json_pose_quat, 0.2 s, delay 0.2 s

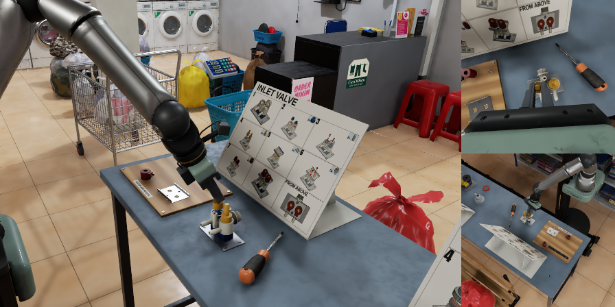R -144 -508 95, -8 -46 -88, -99 17 0, 11. Base. Camera -825 -73 582, 74 -51 -43, -56 -83 3
{"arm": {"position": [-0.144, -0.508, 0.095], "rotation": [0.182, 0.625, -0.743, 0.157], "gripper": 0.011}, "base": [0.000, 0.000, 0.000]}

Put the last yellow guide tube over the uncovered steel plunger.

{"arm": {"position": [-0.144, -0.508, 0.079], "rotation": [0.183, 0.625, -0.743, 0.157], "gripper": 0.000}}
